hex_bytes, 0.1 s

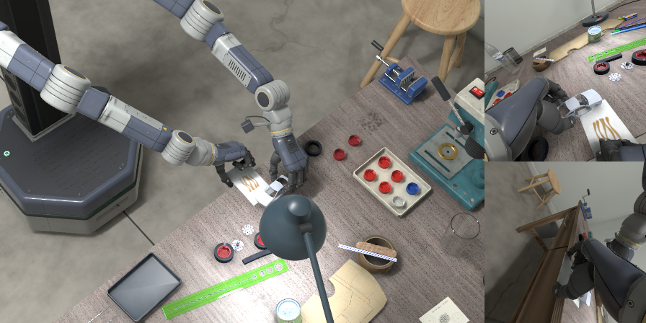R 115 1751 1042, 45 86 -26, 70 -15 70, 45, tips 15 7 124, 16 90 126, 6 44 74, -10 40 66, -22 39 59. L 217 1718 994, -12 96 -27, -64 14 76, 30, tips 16 -22 124, 20 -67 125, 4 -67 125, -13 -65 122, -28 -63 109. Camera 1747, 6 85 52, 100 -7 0

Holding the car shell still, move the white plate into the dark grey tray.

80080080080080080099280080F8008007F1800800800800800800800800800800800800800800800800D68800800800800800800800800800800800800800800800
